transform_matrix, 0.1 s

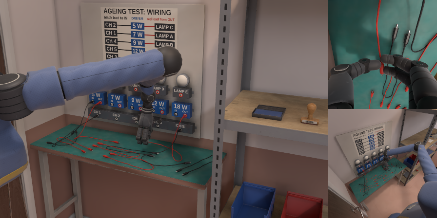R 809 -331 46, 0 9 -100, -99 -12 -1, 1, tips 0 -14 158, 15 5 160, -15 13 160. Base. Camera -707 -1167 817, 86 41 -32, 43 -90 0
matrix: 0.120 -0.993 -0.004 0.809 -0.989 -0.120 0.089 -0.331 -0.088 -0.007 -0.996 0.046; gripper: 0.001; thumb: 0.000 -0.014 0.158; index: 0.015 0.005 0.160; middle: -0.015 0.013 0.160
base: 0.000 0.000 0.000

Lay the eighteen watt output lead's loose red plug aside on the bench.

matrix: 0.119 -0.993 -0.007 0.810 -0.989 -0.119 0.089 -0.331 -0.089 -0.004 -0.996 0.046; gripper: 0.000; thumb: 0.000 -0.006 0.154; index: 0.015 -0.002 0.155; middle: -0.015 0.005 0.156
